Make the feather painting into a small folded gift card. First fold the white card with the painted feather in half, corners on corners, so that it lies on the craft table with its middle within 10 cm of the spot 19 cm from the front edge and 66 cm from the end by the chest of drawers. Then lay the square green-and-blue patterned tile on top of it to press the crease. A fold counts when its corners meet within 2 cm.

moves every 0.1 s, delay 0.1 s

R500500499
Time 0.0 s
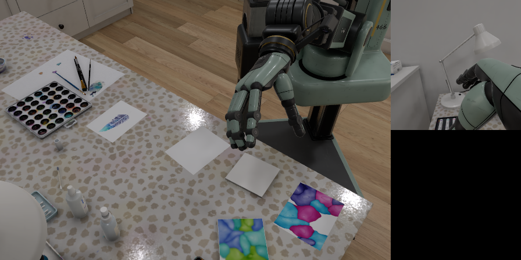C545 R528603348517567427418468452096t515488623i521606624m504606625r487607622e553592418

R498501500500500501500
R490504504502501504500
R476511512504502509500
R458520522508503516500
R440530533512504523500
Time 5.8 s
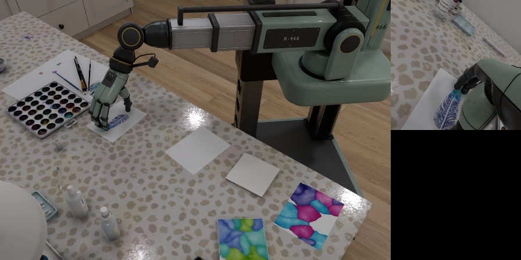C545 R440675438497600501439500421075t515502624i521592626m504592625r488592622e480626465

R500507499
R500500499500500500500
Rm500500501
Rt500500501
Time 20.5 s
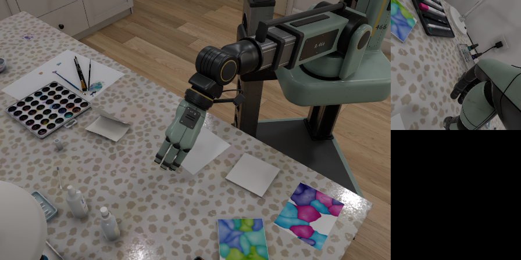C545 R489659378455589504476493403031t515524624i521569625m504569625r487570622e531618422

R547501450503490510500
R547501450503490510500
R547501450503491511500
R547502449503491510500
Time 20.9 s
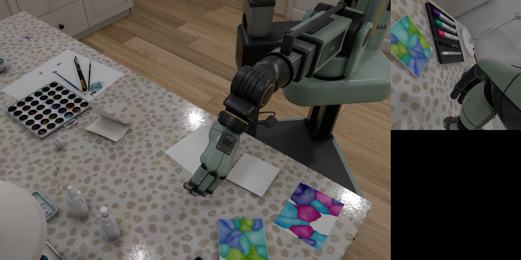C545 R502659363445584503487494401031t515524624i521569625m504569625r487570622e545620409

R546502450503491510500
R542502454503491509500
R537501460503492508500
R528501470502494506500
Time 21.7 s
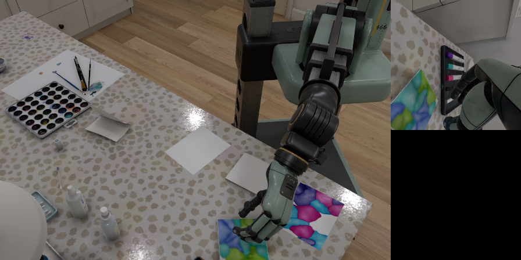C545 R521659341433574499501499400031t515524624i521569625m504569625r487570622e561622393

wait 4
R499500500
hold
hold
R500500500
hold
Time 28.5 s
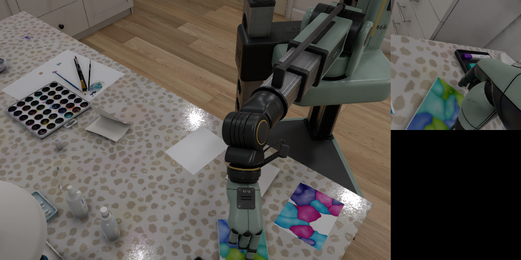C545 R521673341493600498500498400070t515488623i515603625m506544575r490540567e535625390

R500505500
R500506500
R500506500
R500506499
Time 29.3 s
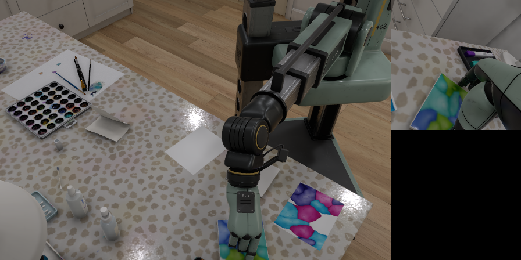C545 R521676342493600499500499400072t514487622i515603624m506544575r490540567e535627390

hold
Rt501502501i501504499
Ri501500500
hold
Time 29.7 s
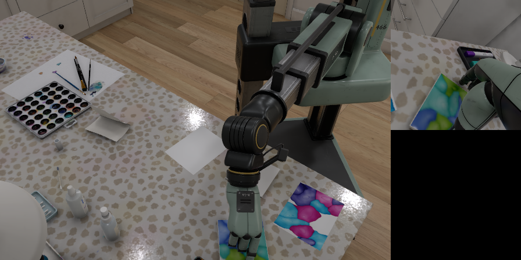C545 R521676342493600499500499400072t515487623i516605624m506544575r490540567e535627390

R500501499500500500500t501502501i500498501
Rt500505502i499497501
Rt500501500i499494501
R500502500i499491501
Ri500489500
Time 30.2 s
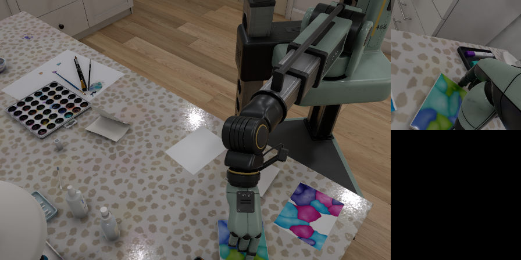C545 R521676342493600499500499400070t515487623i515601625m506544575r490540567e535627390

Rt500509503i500496502m500500499r500500499
R500503500t501514504i501493503m500500497r500500497
hold
Rm500500497r500500497
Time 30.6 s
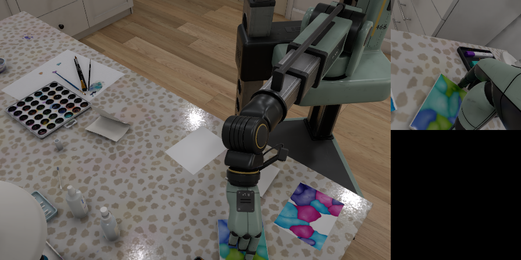C545 R521676342493600498500498400068t515488623i515600626m506544572r490540564e535627391

Rm500500497r500500497
hold
Rm500500497r500500497
hold
Rm500500497r500501497
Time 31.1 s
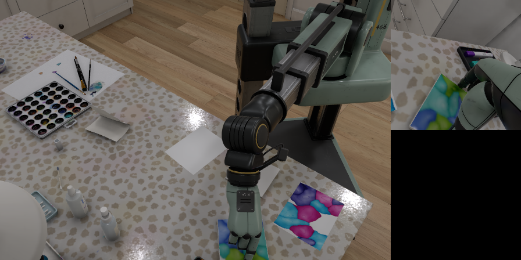C545 R521676342493600499500499400068t515488623i515599626m506544567r490541559e535627390

hold
Rm500501497
Rr499501499
hold
hold
R500503499
R500502499
R500501499
hold
R500500499
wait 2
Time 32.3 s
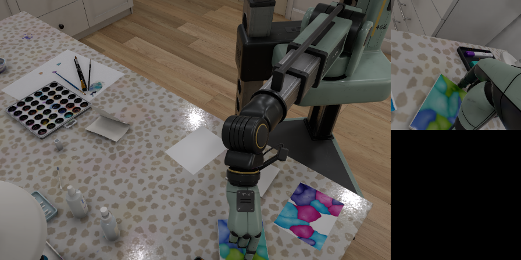C545 R521675342493600499500499400068t515489623i515599626m506545564r489542557e535627391

R500501499
hold
hold
R500500499
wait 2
R500499499
R500497499
R500494500
R499489501
R497484503
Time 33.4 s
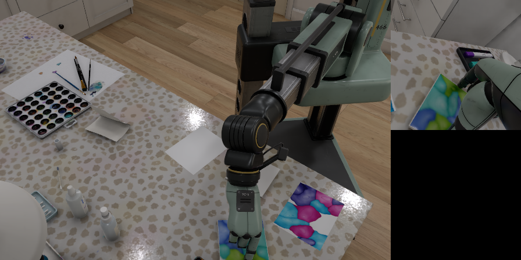C545 R521674342493600499500499400065t515491624i515598626m506545564r489542557e535625391

R492479509
R487475515i500499500r500501500
R481472521t499494498i499509498m500499510r501498509
R485478517t499497498i499506498
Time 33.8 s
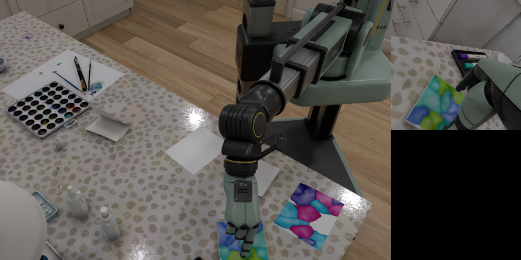C545 R518667345493600498500498400053t516500626i515591628m506545565r489542558e532619394

Rt500501498i500502498
Rt500502500i500495499
Rt500504500
Rt500504501i500502500
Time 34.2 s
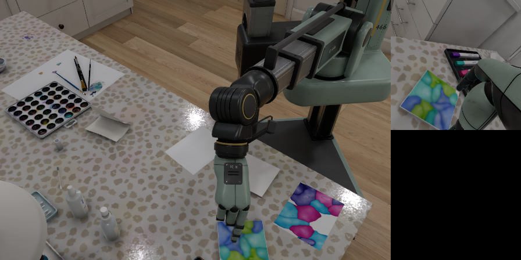C545 R515663349493600498500498400054t515499625i515591626m506544574r490540566e530617396

Rt500510500i500498501m500500497r500500498
Rt500499500i500500499m501500500r500501500
Rt500499499m500500501
Ri500500499r500500501
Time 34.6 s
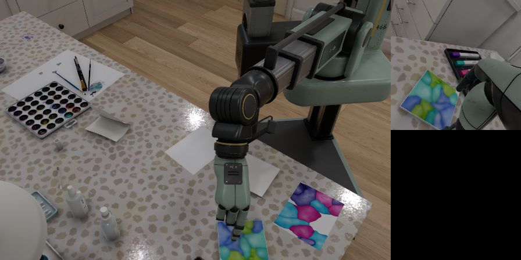C545 R515663349493600499500499400048t515504625i515590626m506544573r490540566e530617396

R501501499t500499500i500503500
R502503497t500494500i500507500
R505507493t500488499i500511499
R508512488500499500500t500487498i500511498
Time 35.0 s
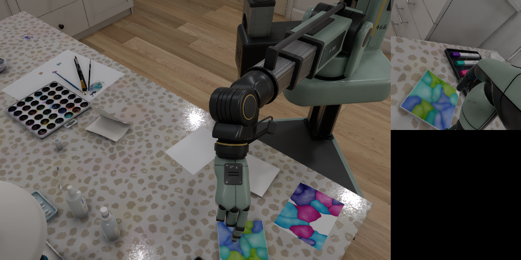C545 R516664348493600499500499400059t515497624i515598625m506544575r490540566e531617395

R510517484
R511519483
R511518484500499500500
R509514487t500499500
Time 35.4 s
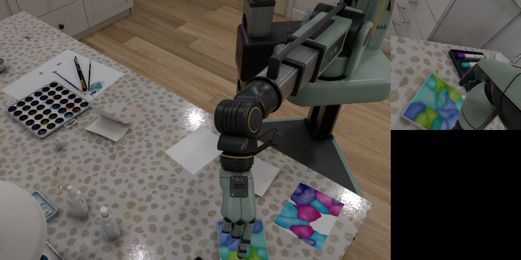C545 R519670342493600499501499400071t515488623i515605623m506544575r490540566e533622391

R506508491
R503504495
hold
hold
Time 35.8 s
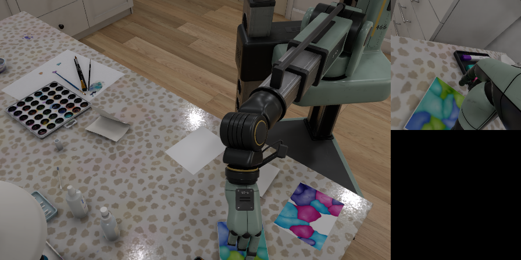C545 R521672340493600499502499400072t515487623i515605623m506544575r490540566e534624389

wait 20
R500500500
R500502500
R500504500
R500505500
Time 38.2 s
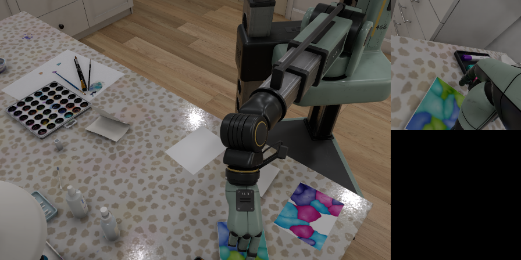C545 R521673340493600499502499400072t515487623i515605623m506544575r490540566e534625389

R500506500
R500505500
R500505500
R500505500
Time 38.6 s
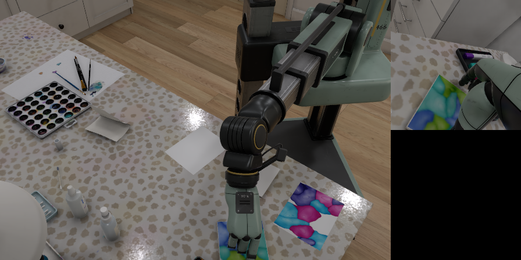C545 R521675340493600499502499400072t515487623i515605623m506544575r490540566e534626389

R500506500
R500506500
R500505499
R500500499t500502501
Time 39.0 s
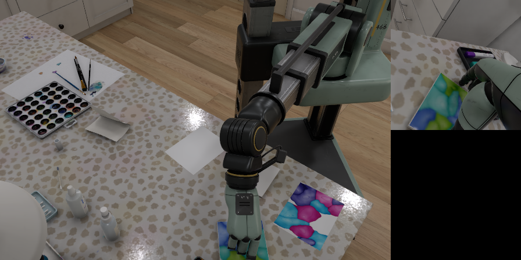C545 R521676340493600499502499400073t515486622i515605623m506544575r490540566e534627389

Rt501502501i501500500
Rt501503501
R500500500
hold
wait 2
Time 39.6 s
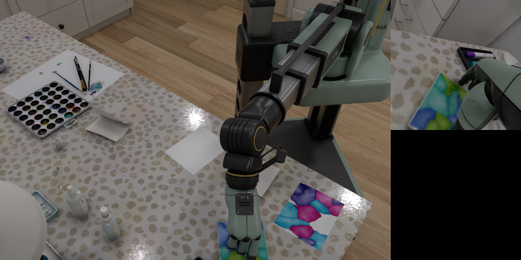C545 R521676341493600499502499400072t515487623i516605623m506544575r490540566e534627389

Rt500509502i499489502
R501502499t500512502i499488502
R501503499t500511502i500489502
Rt500508502i500493502m500500499r500500499
Rt501511503i501490502m500500497r500500497
hold
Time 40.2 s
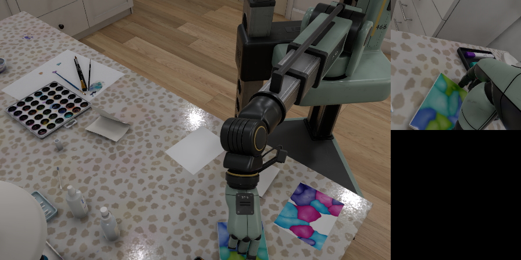C545 R521676340493600499502499400068t514489623i514600624m506544573r490540564e534627389

Rm500500497r500500497
Rm500500497r500500497
hold
Rm500500497r500500497
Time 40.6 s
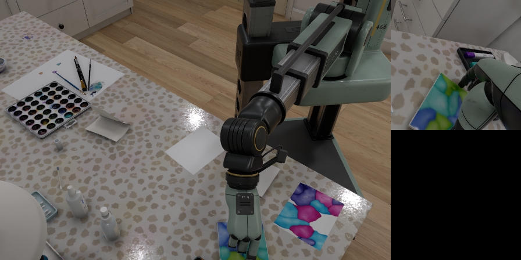C545 R521676340493600499502499400068t514489623i514600624m506544568r490540560e534627389

hold
Rm500500497r500501498
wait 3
R500502500
R500501500
hold
hold
R500500499
hold
hold
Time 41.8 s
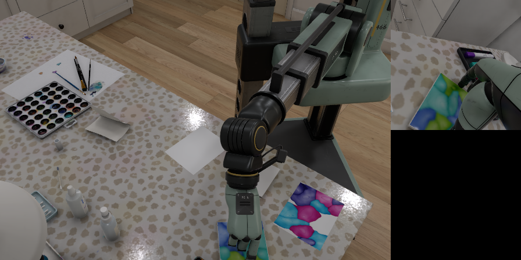C545 R521676341493600499502499400068t515489623i515600624m506544566r490541559e534627389

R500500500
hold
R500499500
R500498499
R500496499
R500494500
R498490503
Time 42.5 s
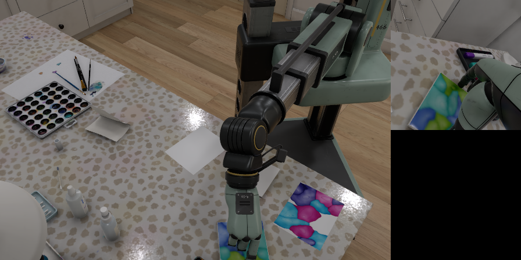C545 R521674340493600499502499400067t515490623i515600624m506544566r490541559e534626389

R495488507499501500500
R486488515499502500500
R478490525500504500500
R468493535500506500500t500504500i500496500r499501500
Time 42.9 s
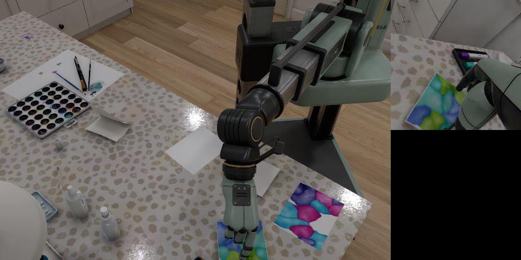C545 R516671346493600498499498400053t516500626i515591626m506544566r490541559e532623393

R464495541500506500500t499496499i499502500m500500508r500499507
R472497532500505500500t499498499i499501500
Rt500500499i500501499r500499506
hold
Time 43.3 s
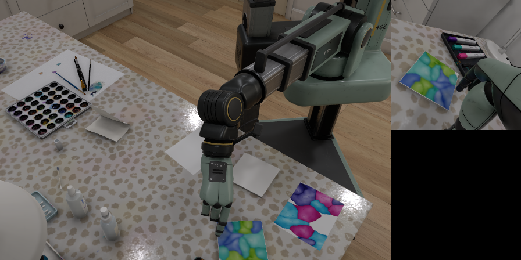C545 R507670356493600498494498400053t515499625i515591626m506544574r490540566e526622403

Rt500503500
R500500499500500500500t500501500
R502500497t500498500i500502501
R504500495500499500500t500493499i500508500
R509501489t500488499i500513499
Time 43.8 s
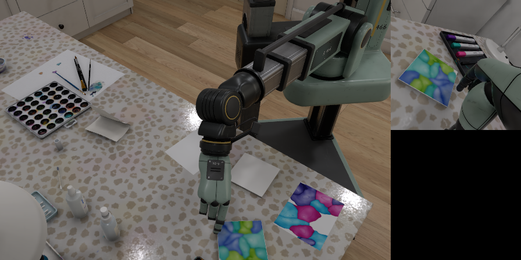C545 R508670356493600498494498400056t515498625i515594626m506544574r490540566e526622403

R514502483500498500500t500489498i500512498
R519503477501497500500
R522504474501496500500
R523504473501496500500
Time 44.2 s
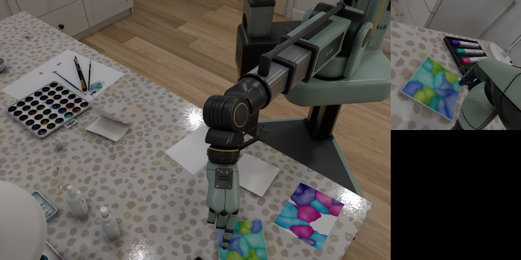C545 R514671348493600499497499400072t515488623i515606624m506544574r490540566e529623397

R522504474500497500500
R518503479500497500500
R513502485
R507501491
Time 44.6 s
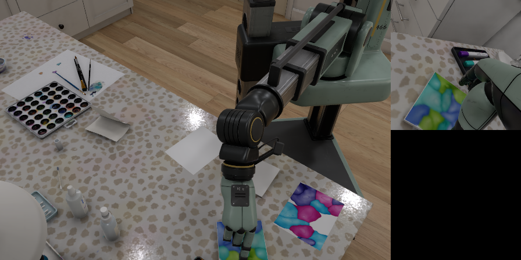C545 R520672341493600499501499400072t515487623i515606624m506544574r490540566e533624390

hold
R501500498
R501500499
hold
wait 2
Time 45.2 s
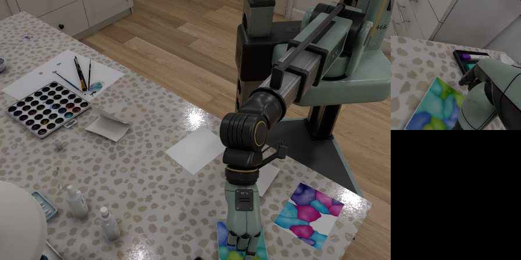C545 R520672340493600499501499400072t515487623i515606624m506544574r490540566e534624389

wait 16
R500500500
R500502500
R500504500500499501500
R500505499
R500505499
R500505499
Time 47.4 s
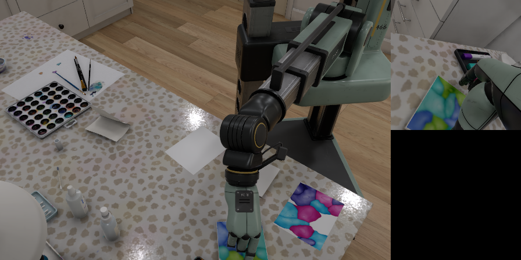C545 R520674340493600499501499400072t515487623i515606624m506544574r490540566e534625389

R500505500
R500506500
R500506500
R500506500t500501501
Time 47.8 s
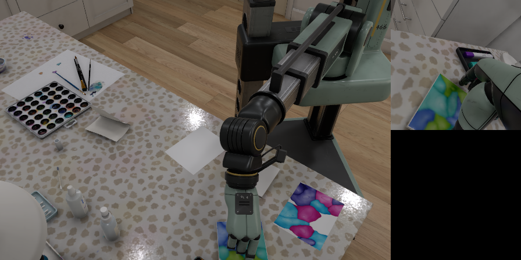C545 R520676340492600499501499400073t515487622i515606624m506544574r490540566e534627389

R501505500
R500499500
Rt501502501
hold
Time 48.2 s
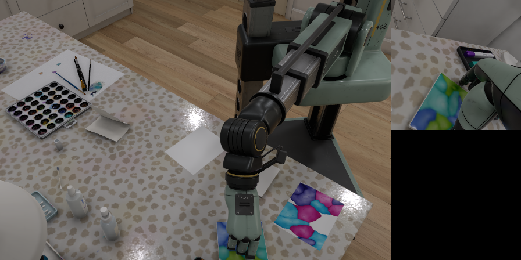C545 R520676340492600499501499400073t515487623i515606623m506544574r490540566e534627389

R500500499t501502500
hold
hold
Rt500505502i500498501
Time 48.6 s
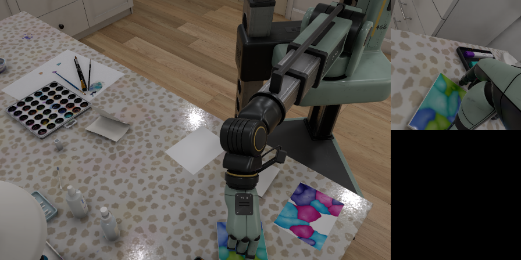C545 R520676340492600499502499400073t515487622i515606624m506544574r490540566e534627389

Rt500504502i500495502
R500501500i500492502
Ri500490501
Rt500504501i500497501
